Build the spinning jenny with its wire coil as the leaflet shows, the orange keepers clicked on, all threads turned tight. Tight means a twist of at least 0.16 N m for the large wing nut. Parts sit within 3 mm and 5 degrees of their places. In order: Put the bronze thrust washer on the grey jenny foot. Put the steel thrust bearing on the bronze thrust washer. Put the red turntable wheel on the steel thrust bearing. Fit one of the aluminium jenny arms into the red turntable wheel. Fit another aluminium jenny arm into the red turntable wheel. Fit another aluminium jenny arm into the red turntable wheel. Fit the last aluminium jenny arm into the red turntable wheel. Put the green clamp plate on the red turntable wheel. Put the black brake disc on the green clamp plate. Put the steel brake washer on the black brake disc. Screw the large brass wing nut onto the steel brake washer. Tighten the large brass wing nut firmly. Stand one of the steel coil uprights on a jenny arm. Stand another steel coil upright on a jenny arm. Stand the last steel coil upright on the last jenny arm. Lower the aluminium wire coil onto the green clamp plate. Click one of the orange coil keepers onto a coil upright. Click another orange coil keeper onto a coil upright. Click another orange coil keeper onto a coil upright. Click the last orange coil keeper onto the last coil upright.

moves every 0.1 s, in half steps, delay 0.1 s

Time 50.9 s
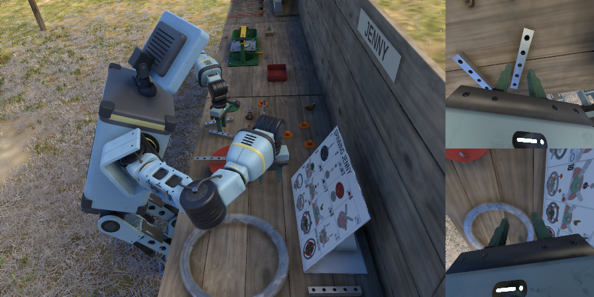C539 R523695445500600500600500504048e475653386 L482730575500600500453500412034e446651638

hold
hold
L500502500
L500514500
L500526500
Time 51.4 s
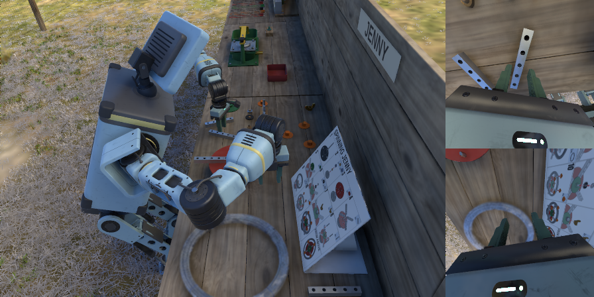C539 R523695444500600500600500504048e475653386 L482730574500600500453500412034e446651638

L500520500
hold
hold
L500512500
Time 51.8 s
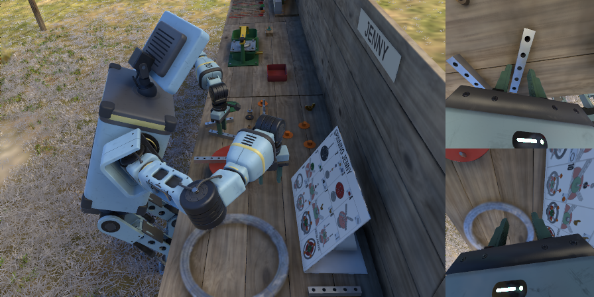C539 R523695444500600500600500504048e475653386 L482734574500600500453500412034e447653638

L500528500500502500500
L500534500
L500532500
L500520500
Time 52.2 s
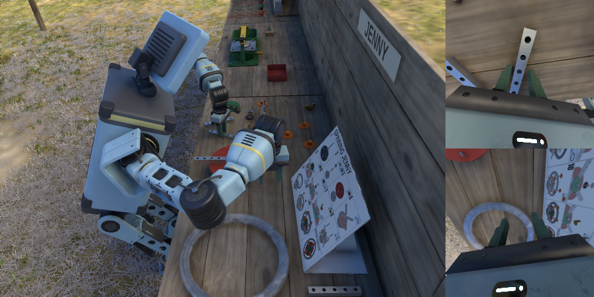C539 R523695444500600500600500504048e475654386 L482738574500600500453500412034e448655638

hold
hold
L500498500500500500466
hold
L500500500
